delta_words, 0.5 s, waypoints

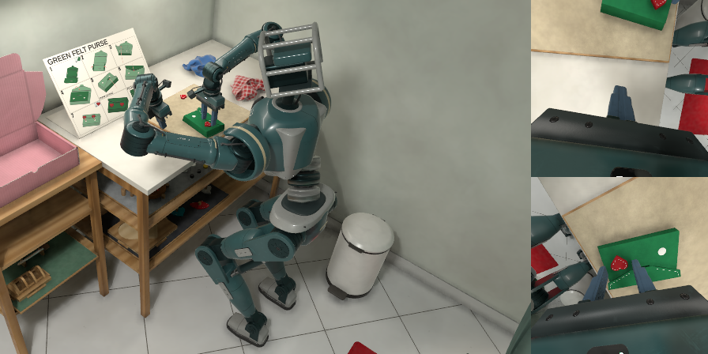R -67 1087 1601, -1 100 1, -73 -1 68, 44. L -227 1056 1485, 22 94 25, 74 0 -67, 0. Base. Camera 1154, 9 64 76, 99 -14 0

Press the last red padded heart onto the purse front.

R left 51 up 26 away 91 cw 24 L right 0 open 1 B500500500
